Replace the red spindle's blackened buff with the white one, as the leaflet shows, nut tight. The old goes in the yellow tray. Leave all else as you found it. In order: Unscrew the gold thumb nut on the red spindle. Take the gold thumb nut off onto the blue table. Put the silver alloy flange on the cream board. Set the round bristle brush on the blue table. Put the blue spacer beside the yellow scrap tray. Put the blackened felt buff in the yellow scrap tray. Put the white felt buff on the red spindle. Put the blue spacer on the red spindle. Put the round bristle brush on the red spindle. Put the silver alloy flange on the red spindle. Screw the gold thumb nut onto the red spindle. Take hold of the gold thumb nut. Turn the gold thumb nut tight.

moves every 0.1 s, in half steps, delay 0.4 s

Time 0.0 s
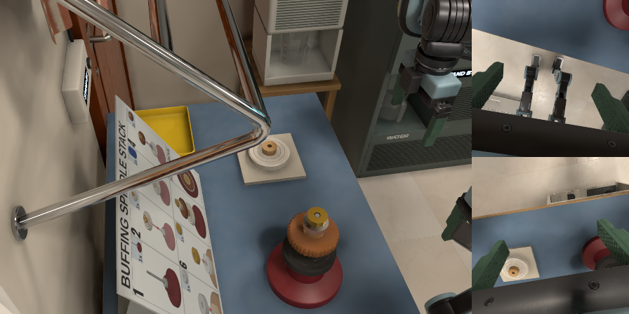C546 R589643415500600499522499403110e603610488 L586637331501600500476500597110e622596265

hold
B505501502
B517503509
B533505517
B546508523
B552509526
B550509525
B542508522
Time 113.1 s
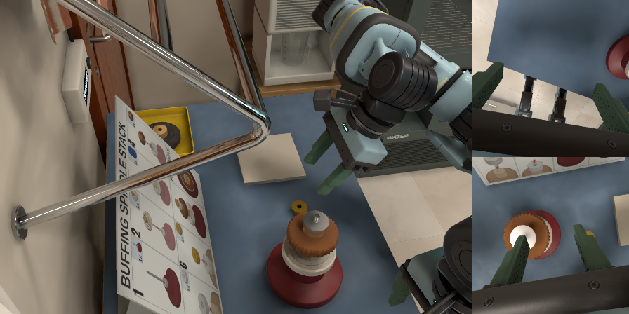C546 R539643383458591497476492597056e557607458 L562638307501600500466500594110e605596245

R503558545510466483500
R503580525510466485500
R505594511510468485500
R506600503510468485500
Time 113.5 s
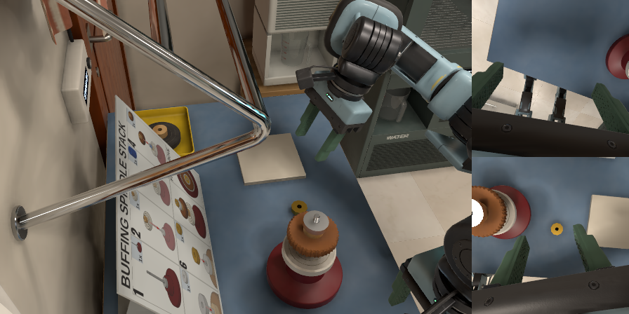C546 R539646402470595493452491587056e570620476 L562637307500600500466500594110e605596245

R506602501508468483500
R506604501508468483500e494512497 Le500500500
R504600500508468485500
R502586500506470487500
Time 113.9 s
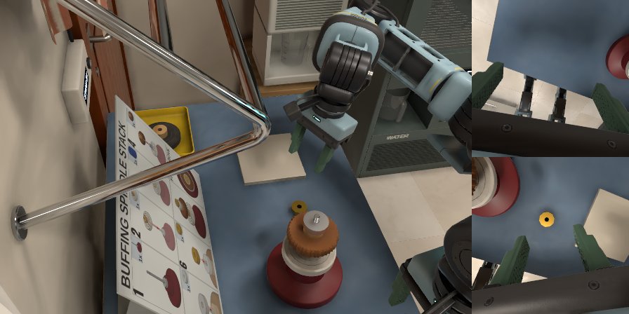C546 R540661407482598494433492574056e576627481 L562637307501600500466500594110e605596245

R504572502505476489500
R502540502
R502512500
R500500500500500500500
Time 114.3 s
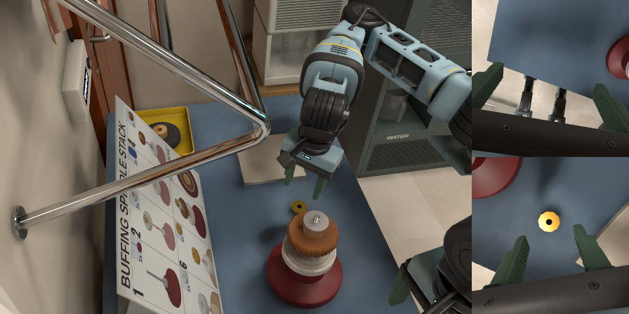C546 R541686407496600498415498552056e574631480 L562637307501600500466500594110e605596245

hold
hold
R500516500
R500534498500498500500
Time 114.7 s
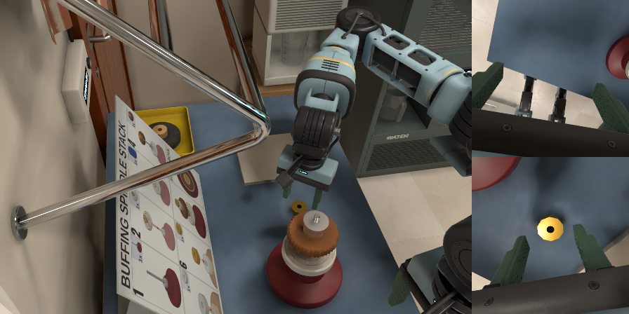C546 R541693407500600500411500545056e572633479 L562637307501600500466500594110e605596245

R500540498
R500534500
R500518500
hold
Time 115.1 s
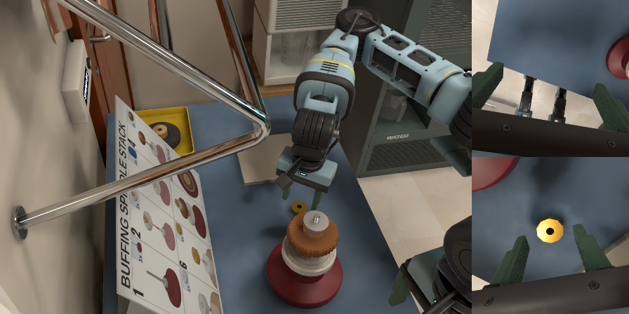C546 R541696407500600500411500545056e572633478 L562637307501600500466500594110e605596245

R500500500
R500500500500500500460
R500500500500500500460
R500500500500500500460
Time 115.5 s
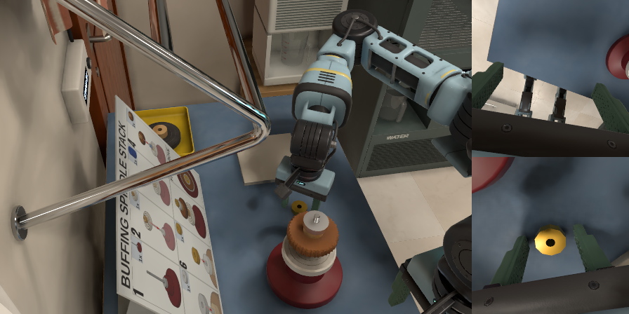C546 R541701407500600500410500544056e571635478 L562637307501600500466500594110e605596245

R500500500500500500465
hold
hold
hold
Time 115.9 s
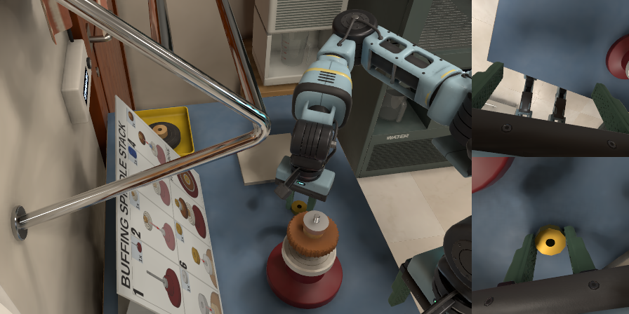C546 R541701407500600500410500544035e571635478 L562637307501600500466500594110e605596245

hold
R500468500500488500500
R500436498500474500500
R501418494500466500500
R499416488500464500500e493474493 Le500500500
R499418478500464500500e482470484
R498422468500464500500e471470474
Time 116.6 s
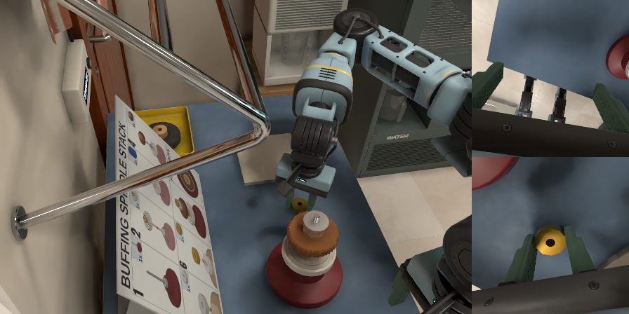C546 R541699407500600500409500541034e572634478 L562638307501600500466500594110e605596245

R497426455500464498500e460468463
R494428447500464500500e455460452
R495430443500464500500
R497430441500464500500
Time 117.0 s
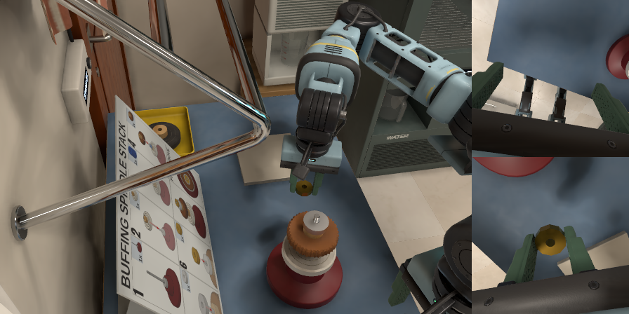C546 R541679404500600500401500513034e570629477 L562638307501600500466500594110e605596245

R497434441500464500500
R495440439500462500500
R494452433500462500500
R494466427500464500500e466466432
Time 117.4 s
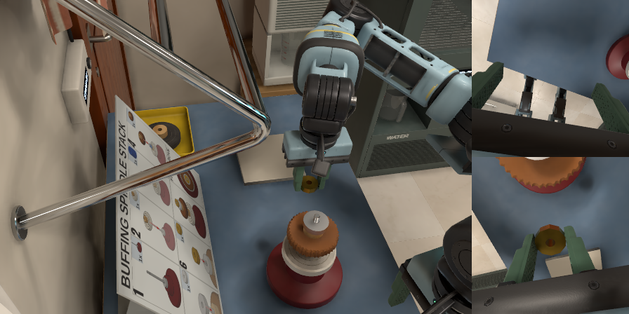C546 R540663392500600500401500485034e561621468 L562637306501600500466500594110e605597245

R495482425500468500500e468474432
R494494429500470500500e471484436
R496504445498478500500e480492451
R498506466498480500500
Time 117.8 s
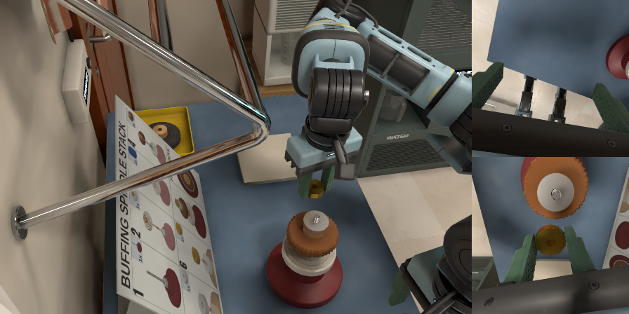C546 R540651378500600500409500458034e553613455 L562637307501600500466500594110e605597245

R500504486500454500500
R500502496500422500500
R500500500500406500500
R500500502500404500500e496512500
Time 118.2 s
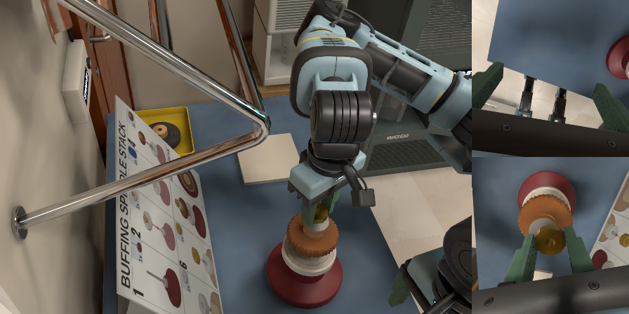C546 R539650364500600500420500441034e547609441 L562637306501600500466500594110e605596245

R500500502500404500500
R500498500500404500500
R500500500502404498500e495512493
R498500500502404500500
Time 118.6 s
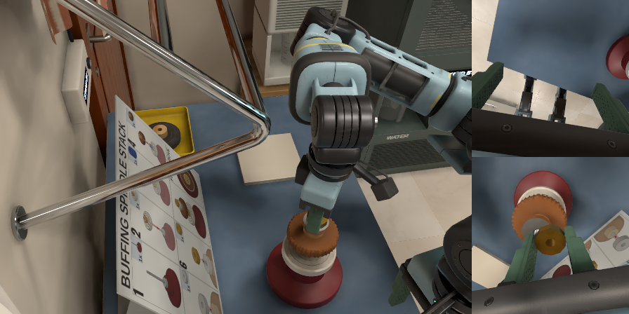C546 R539651363500600500465500406034e545612439 L562637307501600500466500594110e605596245

R500500500500402500500
R500500500500402500500e496510498
R500500500502404498500
R500500500500410498500
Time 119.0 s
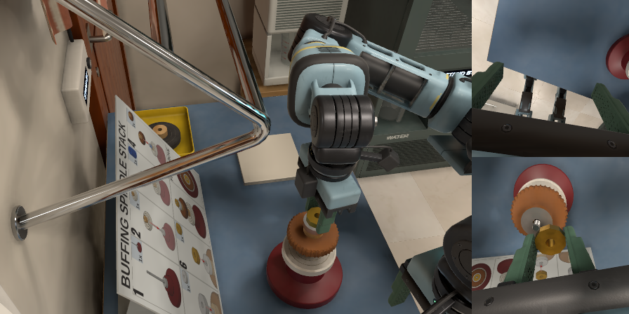C546 R539651363500600500536500407034e544615439 L562638306501600500466500594110e605596245

R500500500500444500500
R500498500500480500500
hold
R500500500500500500500
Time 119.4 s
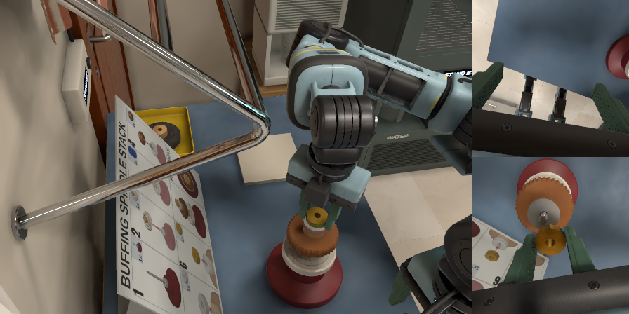C546 R539651363500600500589500454034e543617438 L562637307501600500466500594110e605596245

R500500502
R505502513
R507502523
R507504523
R506506517
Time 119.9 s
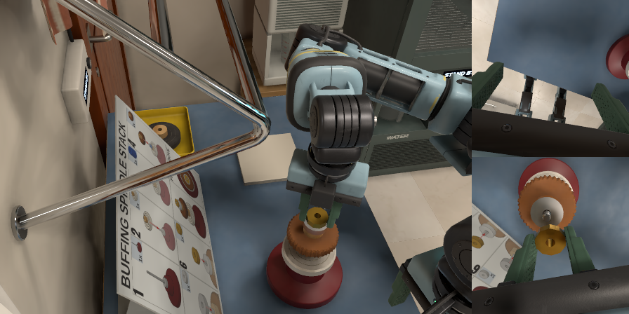C546 R539651363500600500595500470034e543619437 L562637306501600500466500594110e605596245

R503508508
R502508502
R500510500
R500510500
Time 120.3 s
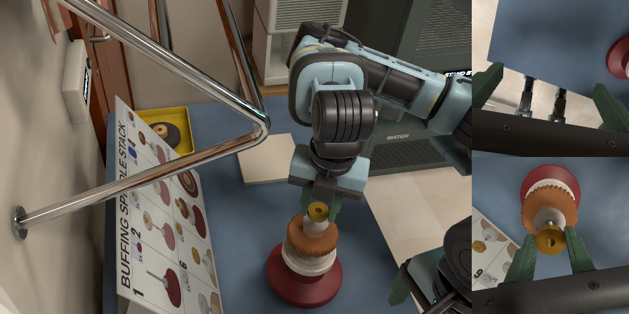C546 R540651367500600500595500470034e544620441 L562637307501600500466500594110e605596245

R500510500
R500510500e502498502
R500508500
hold
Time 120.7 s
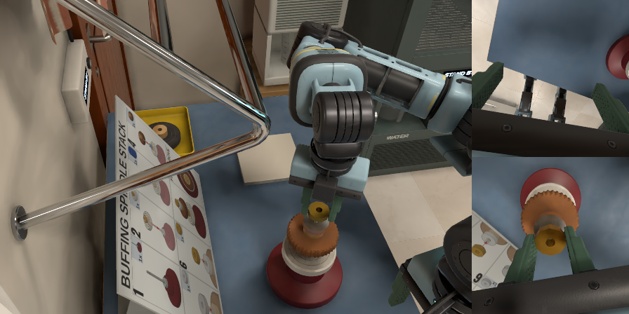C546 R541653368500600500595500470034e544621442 L562637306501600500466500594110e605596245

hold
hold
R500502500500544500500
R502502500500590502500
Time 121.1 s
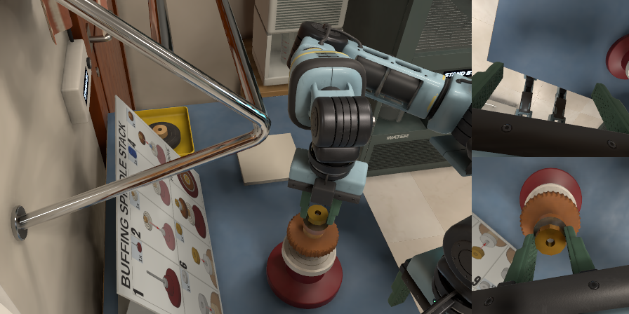C546 R540655368500600500595500470034e544621443 L562638307501600500466500594110e605596245

R500502500500608502500e505484505
R500502500500608500500
R500502500500610500500
R500502500500608502500e505486507
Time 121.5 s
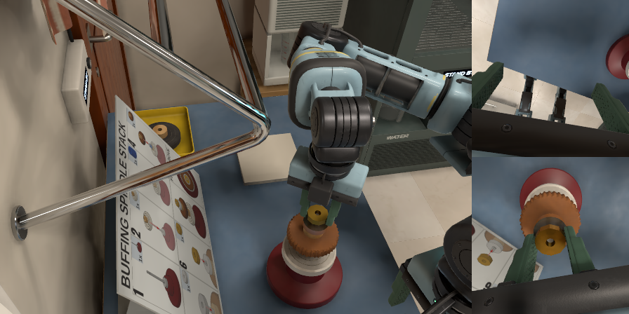C546 R540655368500600500586500450034e544621443 L562637307501600500466500594110e605596245

R500502500500608502500
R500502500500608500500
R500500500500610500500e506482503
R500500500500608502500
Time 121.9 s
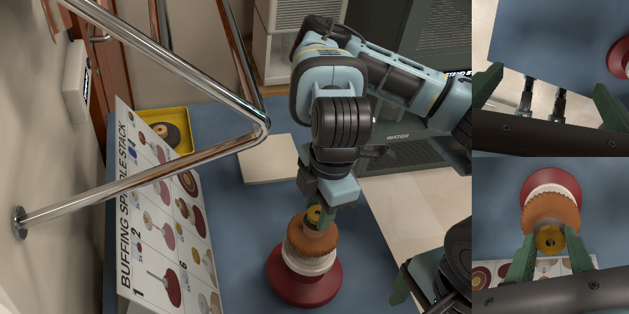C546 R540655368500600500522500403034e545618444 L562637307501600500466500594110e605597245

R502500500500608502500
R502500500500608502500e505486505
R502500500498608502500
R502500500498608502500
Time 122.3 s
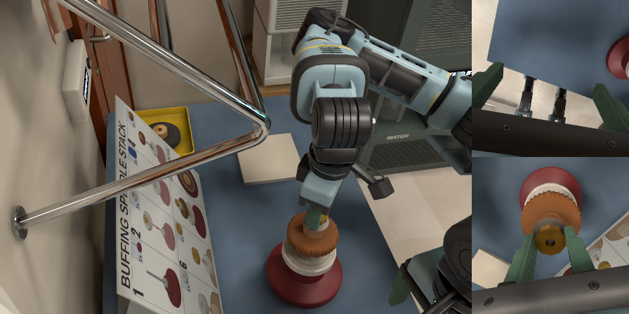C546 R540655368500600500444500417034e546615444 L562637307501600500466500594110e605596245

R502500500500608502500e508482503
R502500500500610500500
R502500500500610500500
R502500500500608502500e508480501
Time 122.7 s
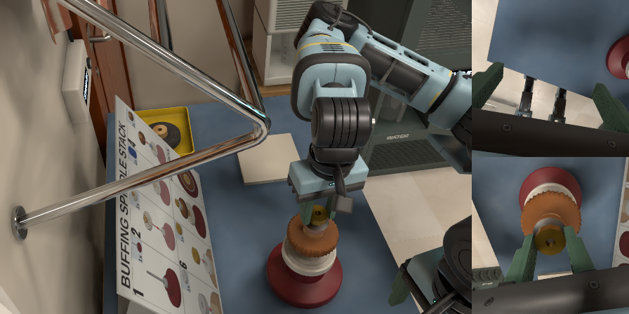C546 R540655368500600500401500483034e547612445 L562637306501600500466500594110e605596245

R502500500500608502500
R502500500500608500500
R502500500500608500500e506484499
R502500500500608500500
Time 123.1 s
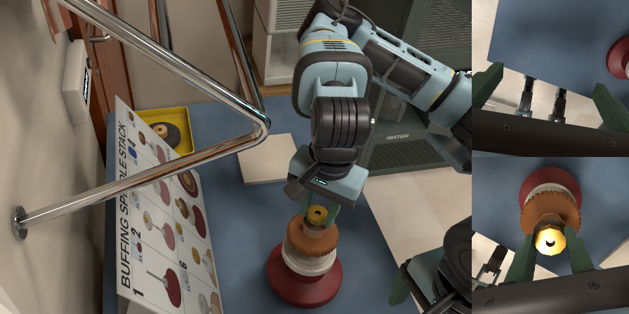C546 R540655368500600500420500561034e549609445 L562637306501600500466500594110e605597245

R502500500500608500500e510478501
R502500500500608500500
R502500500500608500500
R502500500500608500500e508480497
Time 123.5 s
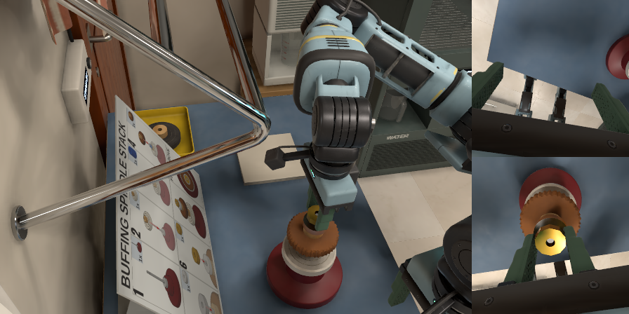C546 R540655368500600500489500599034e550605445 L562637307501600500466500594110e605596245

R502500498500608500500
R502500498500602500511
R502500498500564500500
R502500500500522500500
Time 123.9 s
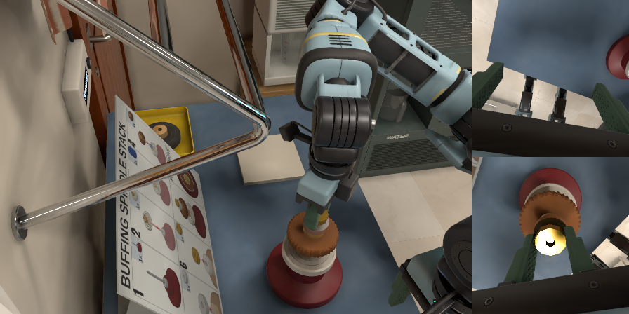C546 R540656368500600500565500576034e552601445 L562638306501600500466500594110e605596245

hold
hold
hold
R500500500500454500500e490522503
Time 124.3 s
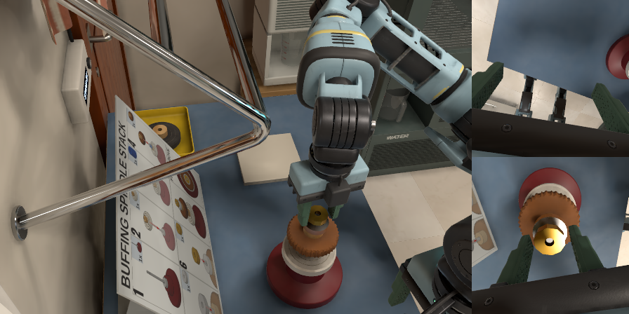C546 R541656368500600500596500527045e553598445 L562637307501600500466500594110e605596245

R500500500500408500500
R498500500500392500500
R498500500500390500500
R500500500500390500500
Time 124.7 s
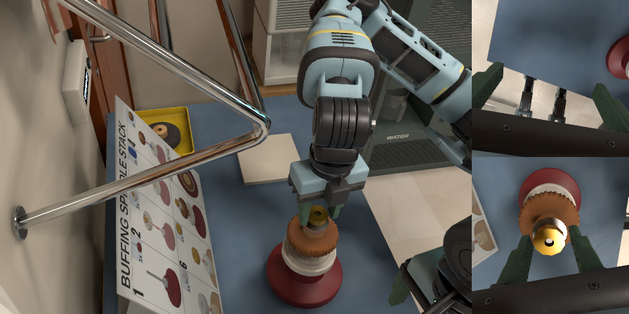C546 R541656368500600500595500531045e553598445 L562637307501600500466500594110e605596245

R500500500500392500500e494514499
R500500500500392500500
R500500500500390500500
R500500500500390500500e494516499
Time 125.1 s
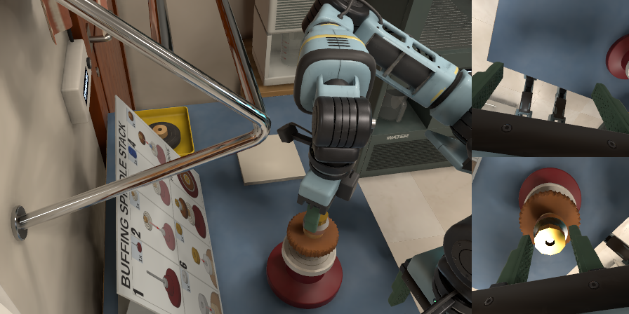C546 R540656368500600500543500590045e551604445 L562637306501600500466500594110e605596245

R500500500502390498500e496506498
R500500500502392500500e498502498
R500502500500394500500
R500502500500394498500
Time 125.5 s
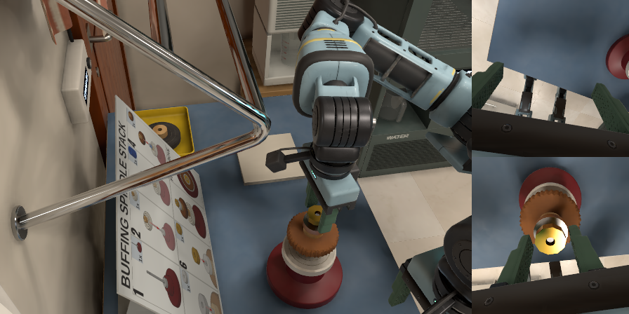C546 R540655368500600500463500593045e549608445 L562637307501600500466500594110e605596245

R500500500500392498500e496512502
R500500500500392500500
R500500500500390500500
R500500500500390498500e494516497
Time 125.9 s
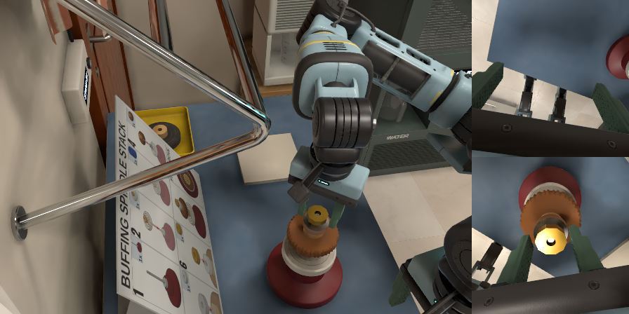C546 R541656368500600500407500537045e548610445 L562637306501600500466500594110e605596245

R498500500500390498500
R500500500500390500500e496510498
R500500500500390500500
R500500500500390500500
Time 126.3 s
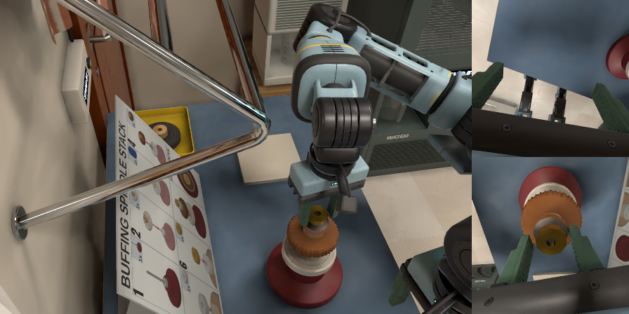C546 R541656368500600500409500458045e547613445 L562637307501600500466500594110e605596245

R500500500500392500500e496512498
R500500500502392500500
R500500500502390500500
R500500500500390498500e496510496
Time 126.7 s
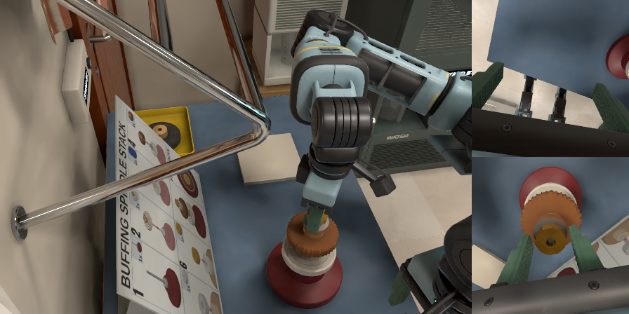C546 R540655368500600500470500405045e546616444 L562637307501600500466500594110e605596245

R498500500500390498500
R498500500500390500500
R500502500500396500500
R502500502502432500500
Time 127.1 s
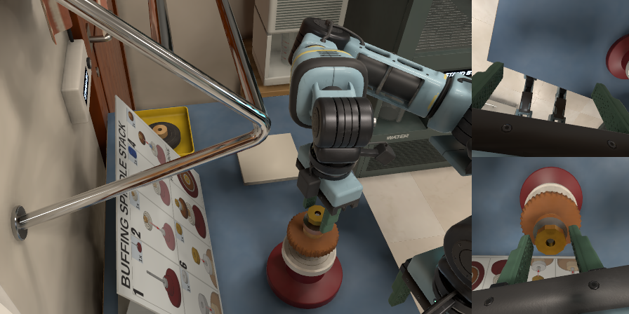C546 R540655368500600500540500408045e545619443 L562637307501600500466500594110e605596245

R500500500502474500500
hold
R500500500500500500460
R500500500500500500460
